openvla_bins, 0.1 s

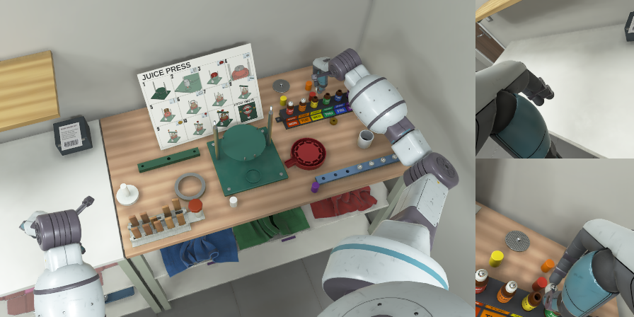R 310 -277 1649, 1 54 84, -18 -82 54, 3, tips 22 42 153, 24 75 155, 9 55 79. L -495 222 1189, 1 54 84, 91 34 -23, 119, tips 21 14 152, 30 -130 154, 6 -130 154. Base. Camera 1406, -1 -54 -84

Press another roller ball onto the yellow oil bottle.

128 128 129 128 128 128 0 128 128 128 128 128 128 128 128 128 128 128 128 128 128 128 255 128 128 128 128 128 128 128 128 128 128 128 128
